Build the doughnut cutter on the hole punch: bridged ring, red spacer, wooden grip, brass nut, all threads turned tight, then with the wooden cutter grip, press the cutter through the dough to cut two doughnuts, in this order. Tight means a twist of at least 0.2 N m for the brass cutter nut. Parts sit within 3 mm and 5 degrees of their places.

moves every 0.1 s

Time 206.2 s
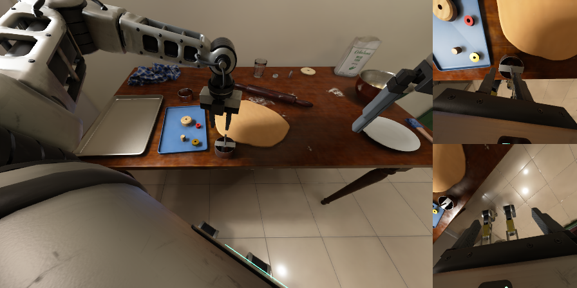C552 R572543285500600500586500449110e614500227 L502587338500600500598500480039e433515332 E530552

L490501512500482500500
L489501512500482500500
L489500512500482500500
L490500512500482500500e492497497
L490501511500482500500
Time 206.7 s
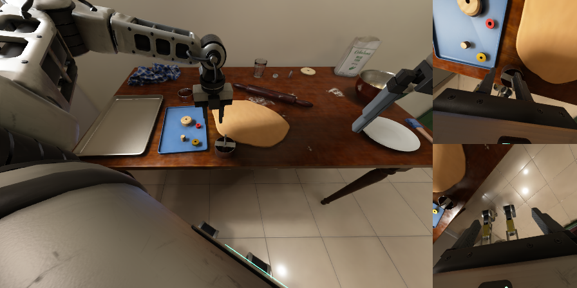C552 R572544285500600500586500449110e614500227 L497587344500600500599500514039e428516330 E530552

L490501511500482500500
L490503511500482500500
L491505510500483500500
L492507510500482500500
L492508510500482501500
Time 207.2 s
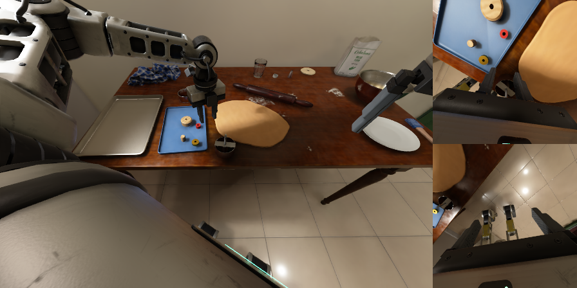C552 R572544285500600500586500449110e614500227 L492589350500600499588500547039e425517329 E530552

L492510509500482501500
L492511508500482500500
L492511508500482500500
L493510509501483500500
L493510509501483500500
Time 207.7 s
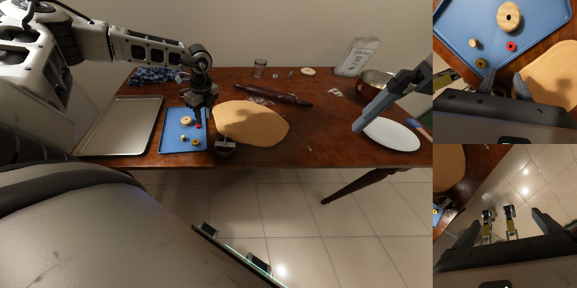C552 R572544285500600500586500449110e614500227 L488595355500600500568500573039e423520329 E530552

L492510509500482500500
L492511509500482500500e500500500
L492512509500484500500
L491513510500486500500
L490515510500489500500
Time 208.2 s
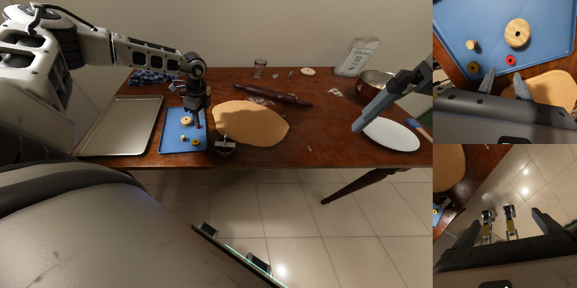C552 R572544285500600500586500449110e614500227 L483602360500600500543500590039e423521329 E530552

L491515510500493500500
L492514509500497500500
L494511506500499500500
L497507504
L499504502
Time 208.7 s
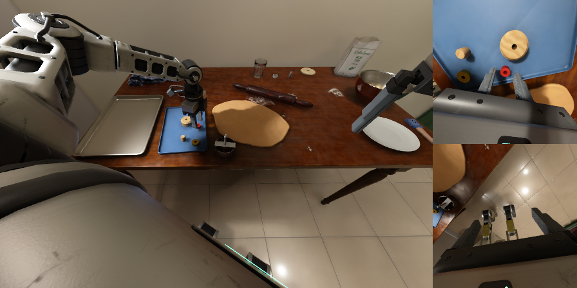C552 R572544285500600500586500449110e614500227 L480608364500600499538500592039e423524329 E530552

hold
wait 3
L500501501
L500502500
L501504500
L501505500
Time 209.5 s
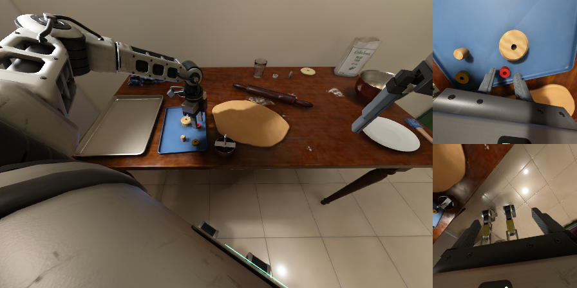C552 R572544285500600500586500449110e614500227 L480609364500600500538500592039e424525330 E530552

L500506500
L500506500
L500505500
L500505500
L500504500
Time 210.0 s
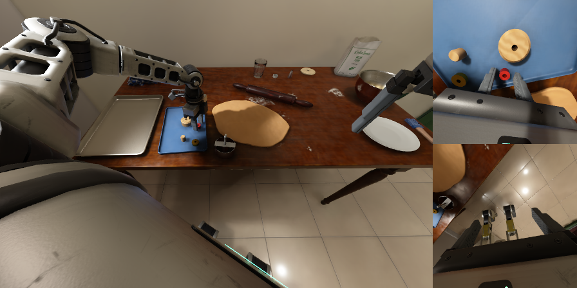C552 R572544285500600500586500449110e614500227 L480612364500600500538500592039e424526330 E530552

L500502500
hold
hold
L500500500500500500461
hold
hold
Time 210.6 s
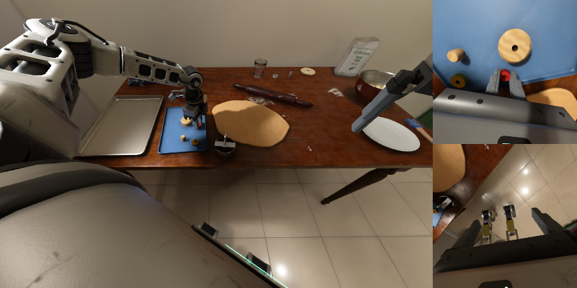C552 R572544285500600500586500449110e614500227 L480612364500600500538500592021e424526330 E530552

hold
L500498500
L500495500
L501489498501501500500
L504483495500503500500
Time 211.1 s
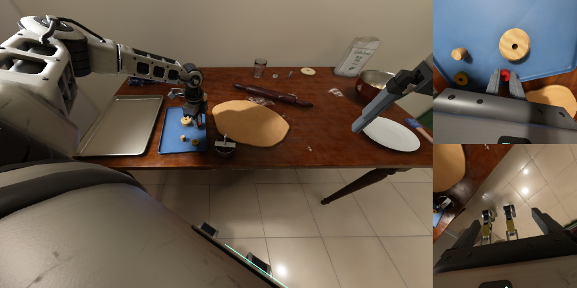C552 R572544285500600500586500449110e614500227 L480609363500600500540500592021e424525330 E530552

L508478491500506500500
L513476486500510500500
L518476481500513500500
L521477476500516500500
L523479473499518500500e510488503
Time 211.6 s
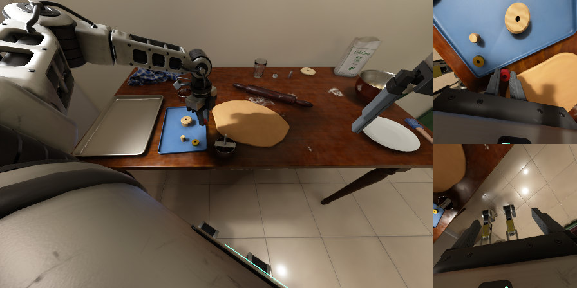C552 R572544285500600500586500449110e614500227 L489596353500600501560499580021e424521329 E530552

L524479472499519500500
L524480472500518500500
L524480472500518500500
L523482474500517500500
L520487477499515500500
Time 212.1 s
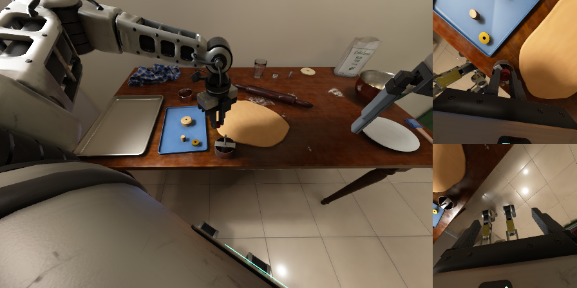C552 R572544285500600500586500449110e614501227 L501587340500600500581500558021e431515331 E530552

L516493482499512500500
L512498488500509500500
L507502493500505500500
L502504497
L500504499
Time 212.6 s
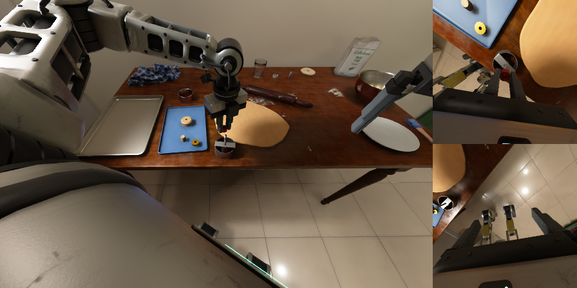C552 R572544285500600500586500449110e614501227 L506586334500600500589500546021e436514333 E530552

hold
L500501500
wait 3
L501501499
L502503498
L502504498
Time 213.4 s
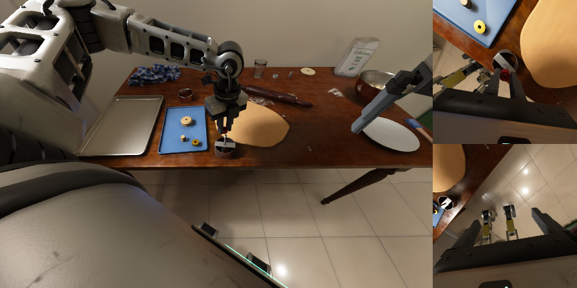C552 R572544285500600500586500449110e614501227 L507587333500600500589500546021e436515333 E530552

L502504498
L502504498
L503505498
L502505498
L501505499
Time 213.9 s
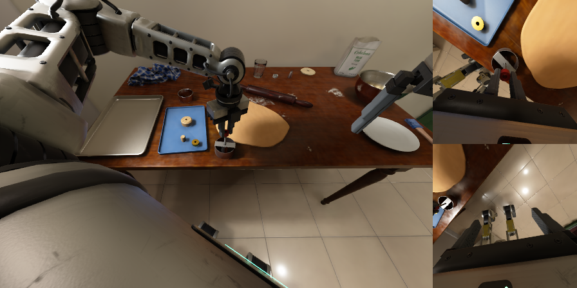C552 R572544285500600500586500449110e614501227 L508590332500600500589500546021e438516333 E530552

L500505499e501498500
L500505500
L500505500
L500505500
L500505500
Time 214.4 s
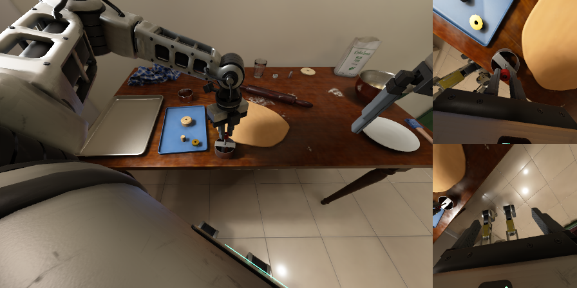C552 R572544285500600500586500449110e614501227 L508593332500600500589500546021e439516333 E530552

L500505500
L500505500
L500505501
L500505501
L500506500
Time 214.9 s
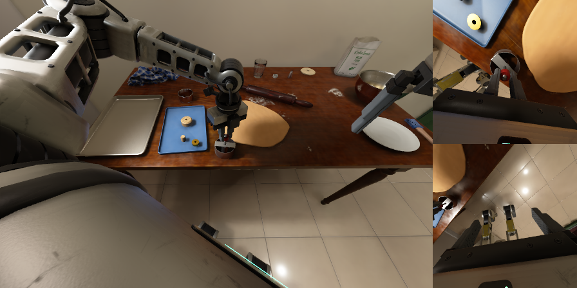C552 R572544285500600500586500449110e614501227 L508595332500600500589500546021e439517334 E530552

L500506500
L500505500
L500505500
L500505500
L500505500
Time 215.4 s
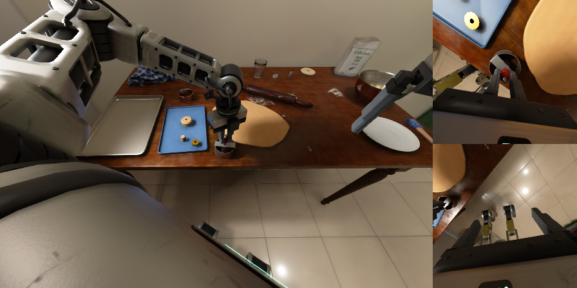C552 R572544285500600500586500449110e614501227 L508598332500600500589500546021e440519334 E530552

L500505500
L500505500
L500505499
L500506499
L500506500
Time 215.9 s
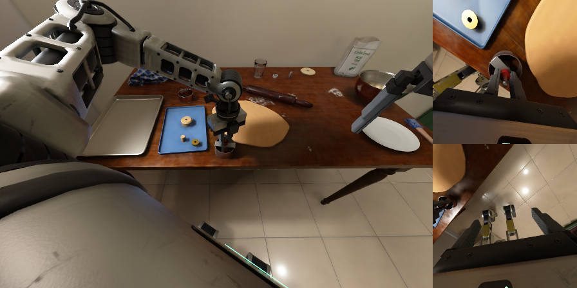C552 R572544285500600500586500449110e614501227 L508601332500600500589500546021e440520334 E530552

L500505501
L500505500
L500504500500501500514
hold
L500501500500500500500
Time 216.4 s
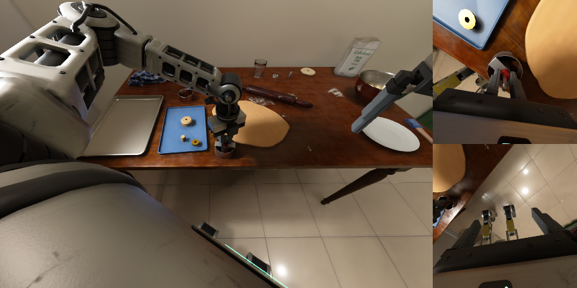C552 R572544285500600500586500449110e614501227 L508603332500600500589500546021e441521334 E530552

hold
hold
hold
hold
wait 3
L500495500
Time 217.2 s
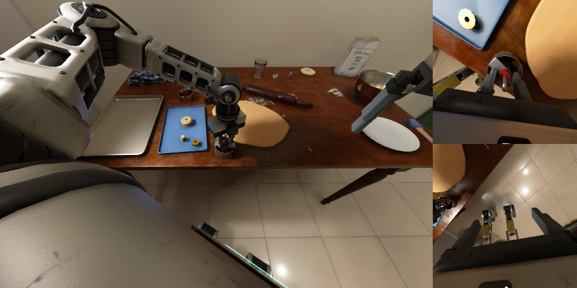C552 R572544285500600500586500449110e614501227 L508603332500600500589500546035e441521334 E530552

L500489500
L498483502500501500500
L495479505500502500500
L488479511500505500500
L481484518500509500500
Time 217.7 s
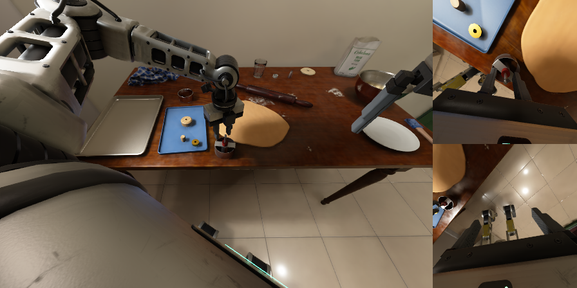C552 R572544285500600500586500449110e614501227 L504593336500600500591500541035e436518333 E530552

L472494525500512500500e473497492
L466503530500514500533
L463508533500516500500
L462510535500517500500
L462511535500517500500
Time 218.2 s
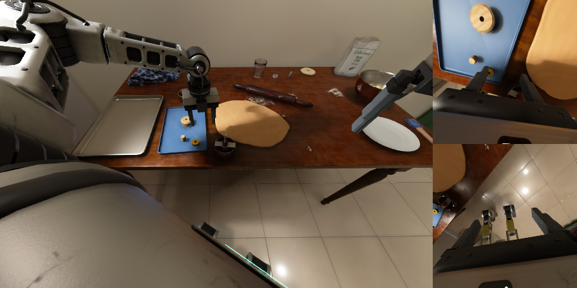C552 R572544285500600500586500449110e614501227 L485596353501600499599499514068e421520328 E530552

L463511534500516500500
L465512532501514500500
L469514528501512501500e494504497
L476514522501509501500e498502499
L483512516500505500500
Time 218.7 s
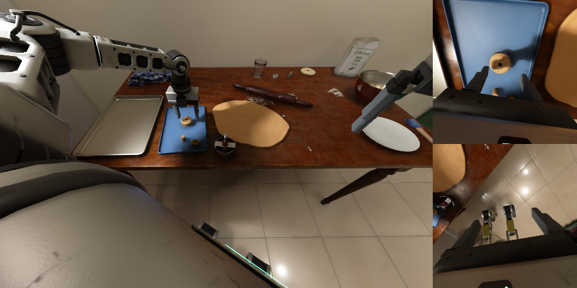C552 R572544285500600500586500449110e614500227 L469603368500600500600500492068e416523326 E530552

L489509510500502500500
L494506506
L498503502
hold
L500501500
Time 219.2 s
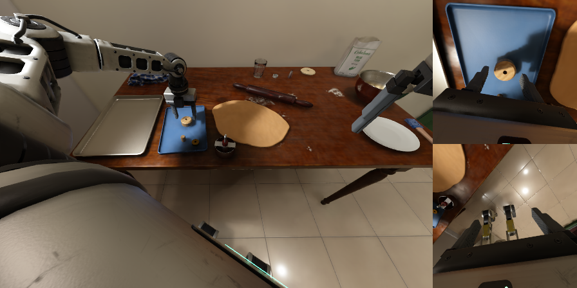C552 R572544285500600500586500449110e614501227 L466605370500600500600500491068e416524326 E530552

hold
L500500500
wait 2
L500501500
L500502500
L501504500
L501505500
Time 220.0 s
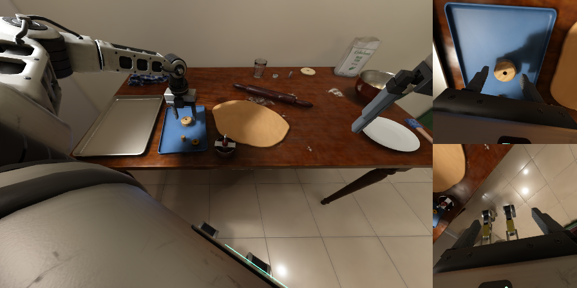C552 R572544285500600500586500449110e614500227 L467606370500600500600500491068e416525326 E530552

L500506500
L500505500
L500505500
L500505500
L500506500
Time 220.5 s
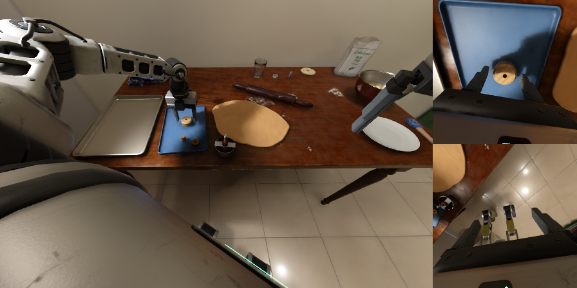C552 R572544285500600500586500449110e614500227 L467609370500600500600500491068e417526326 E530552

L500506500
L500505500
L500505500
L500504500
hold
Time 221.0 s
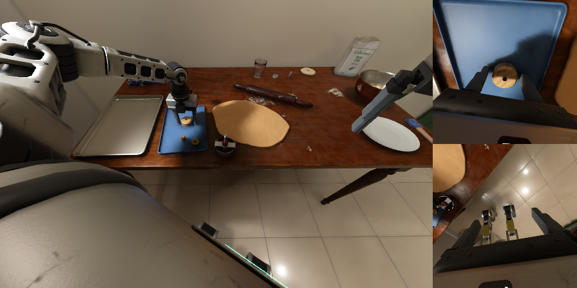C552 R572544285500600500586500449110e614500227 L467612370500600500600500491068e417527327 E530552

hold
hold
L500500500500500500460
L500500500500500500460
L500500500500500500460
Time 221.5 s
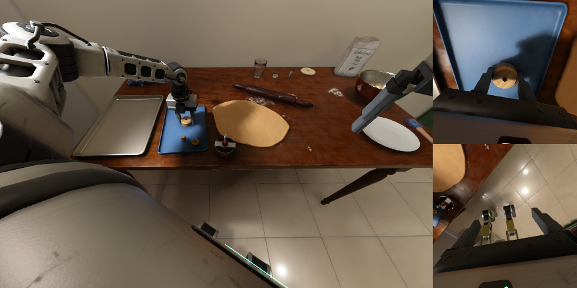C552 R572544285500600500586500449110e614500227 L467612370500600500600500491049e417527327 E530552

L500500500500500500490
L500498500500500500490
L500495500500500500490
L502489498
L506483494500502500500
L513479488500504500500
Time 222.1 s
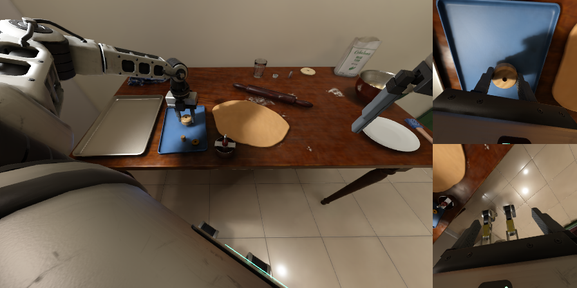C552 R572544285500600500586500449110e614500227 L468607369500600500599500490049e416525326 E530552

L520477482500506500500
L527477476500508500500
L533478470500510500500e509488504
L536480467499511500500
L537481466499511500500
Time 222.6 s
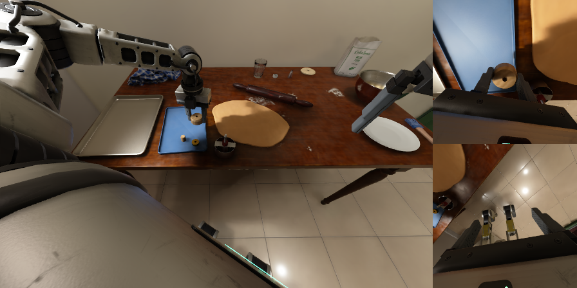C552 R572544285500600500586500449110e614500227 L483595355500600500597500474049e419520327 E530552

L537482466500511500500
L537481466500511500500
L535483468499510500500
L532487471499509500500e525488507
L526493477500508500500
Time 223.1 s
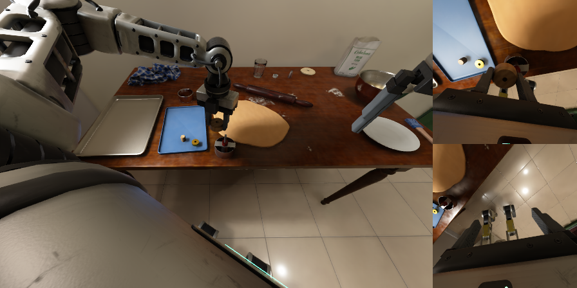C552 R572544285500600500586500449110e614500227 L502586337500600500590500456049e432515332 E530552

L519498483500506500500
L511503490
L505504496500501499500
L501504499500501499500
hold
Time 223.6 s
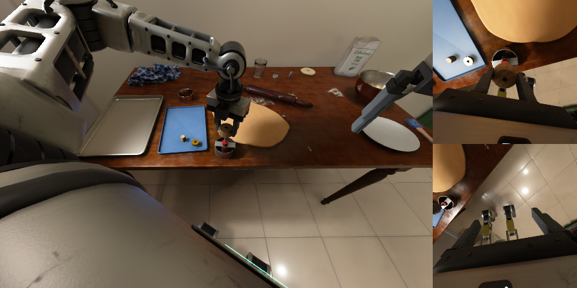C552 R572544285500600500586500449110e614501227 L508587332500600500587500450049e438514333 E530552

L500501500
hold
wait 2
L500501500
L500504500
L500505500
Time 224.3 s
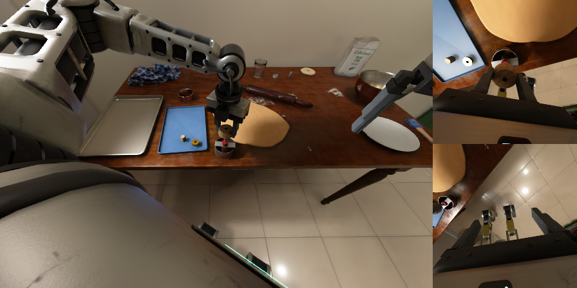C552 R572544285500600500586500449110e614501227 L508588332500600500587500450049e438515333 E530552

L500505500
L501505500
L501505500
L500505500
L499506500
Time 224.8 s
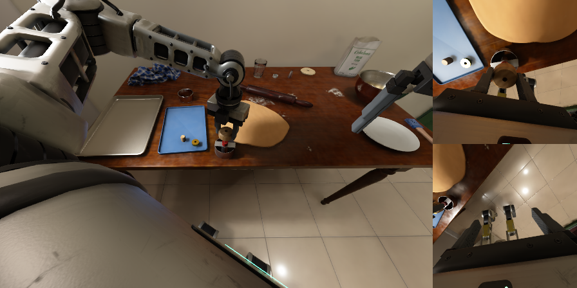C552 R572544285500600500586500449110e614501227 L508591332500600500587500450049e438516333 E530552

L499506500
L500505500
L500505500
L500505500
L500505500
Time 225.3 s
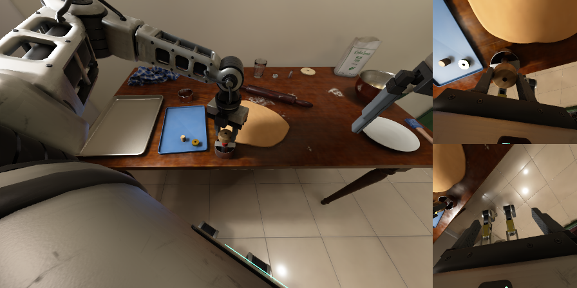C552 R572544285500600500586500449110e614500227 L508594332500600500587500450049e439517334 E530552

L500505500
L500505500
L500505500
L500505500
L500505501
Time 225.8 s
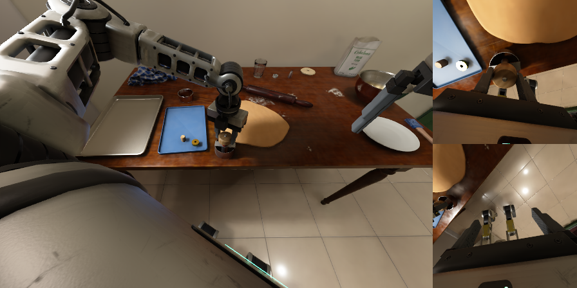C552 R572544285500600500586500449110e614500227 L508597332500600500587500450049e439519334 E530552

L500505501
L500505500
L500504499500500500514
hold
hold
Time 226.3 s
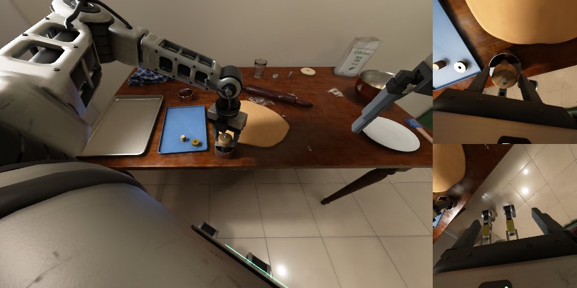C552 R572544285500600500586500449110e614501227 L508599332500600500587500450063e439520334 E530552

L500500500
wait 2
L500495500
L500489500
L499481501
L496475502
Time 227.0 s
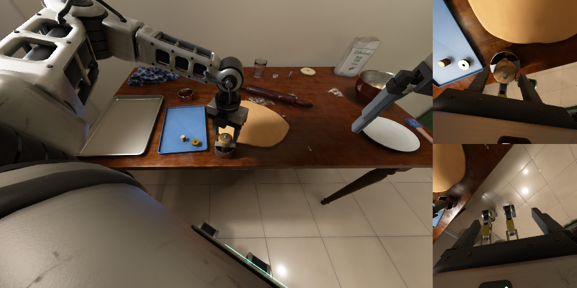C552 R572544285500600500586500449110e614501227 L507593332500600500587500450063e438518334 E530552

L487474503
L479477505500499500484e477489492
L471490507
L466505509
L465519509500499501500
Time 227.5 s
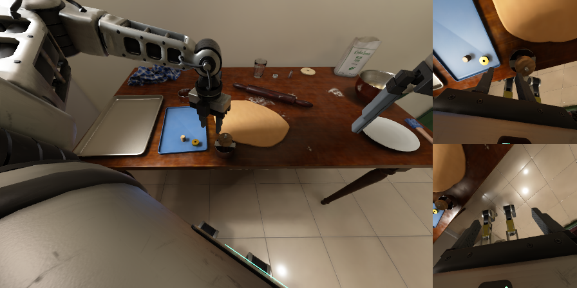C552 R572544285500600500586500449110e614501227 L493588336500600500587500451047e425516329 E530552

L468529508
L473534507500499500500
L477534506
L482529505
L487522504
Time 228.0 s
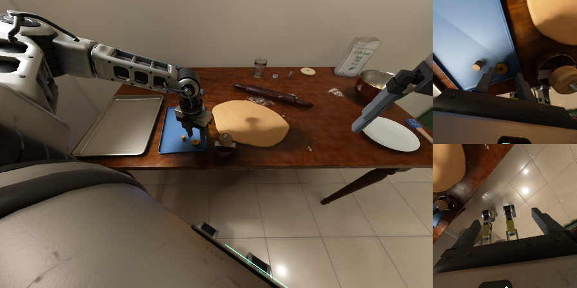C552 R572544285500600500586500449110e614500227 L481603339500600500588500452047e415523325 E530552

L492514502
L496508501
hold
L499501500
hold
L500500500
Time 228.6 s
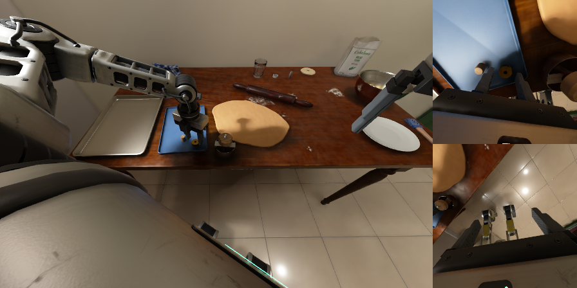C552 R572544285500600500586500449110e614500227 L479608340500600500588500452047e414525324 E530552

hold
hold
L500501500500500500495
L501503500e504497502
L501504500
L500505500
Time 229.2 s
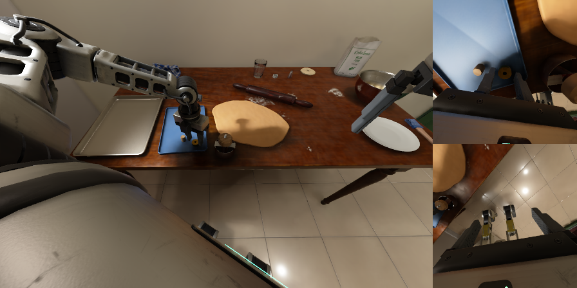C552 R572544285500600500586500449110e614501227 L479609340500600500588500452042e414524325 E530552

L499506500
L500506500
L500505500
L500505500
L500504500
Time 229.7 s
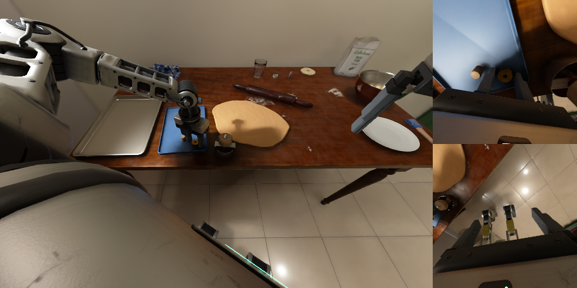C552 R572544285500600500586500449110e614501227 L479612340500600500588500452042e415525325 E530552

hold
hold
hold
L500500499500499500460
hold
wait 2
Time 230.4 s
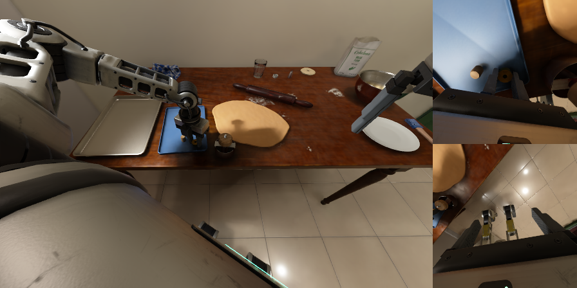C552 R572544285500600500586500449110e614501227 L479612340500600500588500453028e415525326 E530552

L500498500
L500495500
L501489500
L503482500
L507474500500501500500
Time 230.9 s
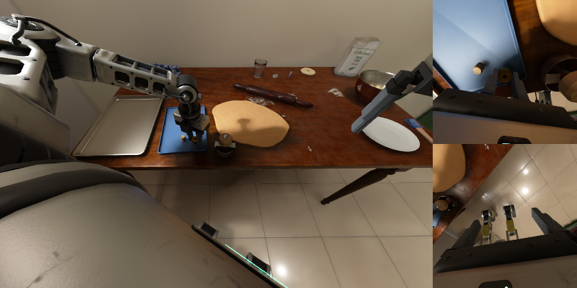C552 R572544285500600500586500449110e614501227 L480606340500600500588500453028e414524325 E530552

L514468498
L522466496
L529466496
L534468495500501500500e527483511
L538472494e534483512
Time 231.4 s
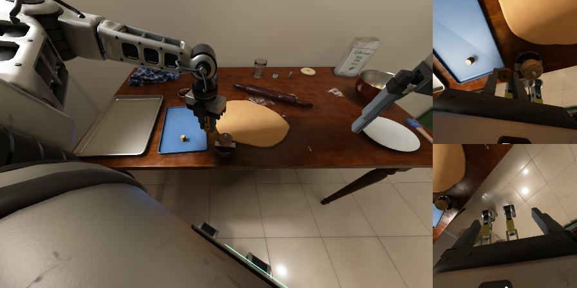C552 R572544285500600500586500449110e614500227 L494588337500600500588500452028e423517328 E530552

L537480494500501500500e534488511
L533490495e532493509
L525499496499501500500e524496506
L517505497
L509507499
